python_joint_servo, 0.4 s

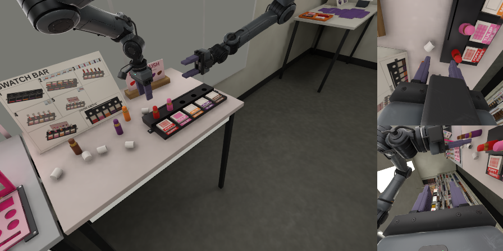R joints 15 33 -78 102 -11 21 -72, 218 124 236, 0 100 0, -1 0 -100, 46. L joints 51 55 -89 109 -65 -30 48, 334 266 129, -1 -1 -100, -100 -1 1, 48. Torso joints 669. Base. Camera -345 612 598, 56 -49 -67, -68 -73 -4
right.servo_j([0.257, 0.577, -1.366, 1.782, -0.188, 0.370, -1.265])
right.gripper.move(0.046)
left.servo_j([0.896, 0.955, -1.562, 1.897, -1.140, -0.516, 0.834])
left.gripper.move(0.048)
torso.move(0.669)
base.move(0.000, 0.000, 0.000)

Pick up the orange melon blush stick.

left.servo_j([0.951, 1.028, -1.562, 1.681, -1.061, -0.355, 0.576])
